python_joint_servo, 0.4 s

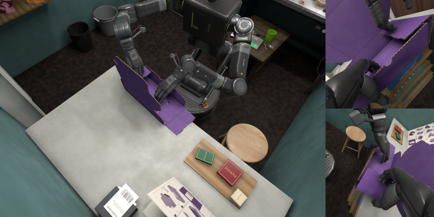R joints 97 27 -65 73 92 -91 -29, 573 -112 959, -3 -21 -98, 25 94 -22, 51, tips 15 13 124, 21 79 125, 4 80 125, -13 81 121, -28 83 110. L joints 68 27 -51 107 39 -87 38, 556 68 871, 9 -2 -100, -94 34 -9, 95, tips 15 7 124, 21 -101 125, 4 -104 125, -13 -102 122, -28 -101 104. Torso joints 188. Base. Camera 1083 430 1804, -41 -29 -86, -61 80 2
right.servo_j([1.690, 0.467, -1.130, 1.280, 1.607, -1.583, -0.508])
right.gripper.move(0.051)
right.move_thumb(0.015, 0.013, 0.124)
right.move_index(0.021, 0.079, 0.125)
right.move_middle(0.004, 0.080, 0.125)
right.move_ring(-0.013, 0.081, 0.121)
right.move_little(-0.028, 0.083, 0.110)
left.servo_j([1.191, 0.471, -0.894, 1.872, 0.687, -1.517, 0.669])
left.gripper.move(0.095)
left.move_thumb(0.015, 0.007, 0.124)
left.move_index(0.021, -0.101, 0.125)
left.move_middle(0.004, -0.104, 0.125)
left.move_ring(-0.013, -0.102, 0.122)
left.move_little(-0.028, -0.101, 0.104)
torso.move(0.188)
base.move(0.000, 0.000, 0.000)

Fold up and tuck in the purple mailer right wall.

right.servo_j([1.544, 0.591, -1.001, 1.373, 1.700, -1.424, -0.577])
right.gripper.move(0.064)
right.move_thumb(0.015, 0.011, 0.124)
right.move_index(0.021, 0.095, 0.125)
right.move_middle(0.004, 0.083, 0.125)
right.move_ring(-0.012, 0.082, 0.121)
right.move_little(-0.028, 0.087, 0.109)
left.servo_j([1.185, 0.464, -0.903, 1.842, 0.707, -1.521, 0.656])
left.gripper.move(0.096)
left.move_thumb(0.015, 0.008, 0.125)
left.move_index(0.021, -0.102, 0.126)
left.move_middle(0.004, -0.109, 0.126)
torso.move(0.187)
